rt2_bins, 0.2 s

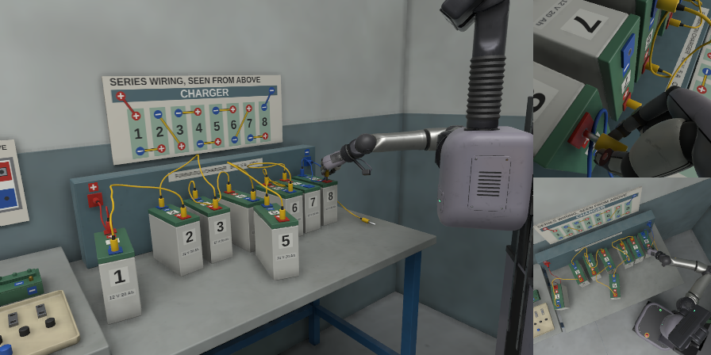R 462 -441 199, 36 -71 -61, 87 48 -5, 5, tips 14 25 104, 13 48 105, 6 38 52, -9 37 47. Base. Camera 244 927 503, 31 -92 -22, -95 -31 -4

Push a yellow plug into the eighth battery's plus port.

0 128 128 128 128 128 128 255 128 128 128 128 128 128 128 128 128 128 128 128 128 128 128
